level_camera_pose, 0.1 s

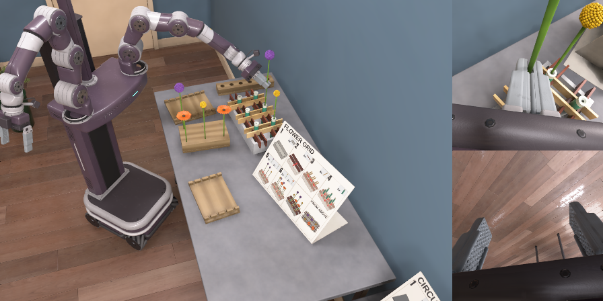R -745 1047 1031, -13 94 -33, 93 0 -38, 94. L 189 1185 1557, 74 50 -44, -50 -1 -87, 5. Base. Camera 1442, 0 72 69, 100 0 0
R314762508487594467593500462094 L547796639574550456450499413005 B500500500

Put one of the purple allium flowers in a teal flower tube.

L547802639575550456450499413006
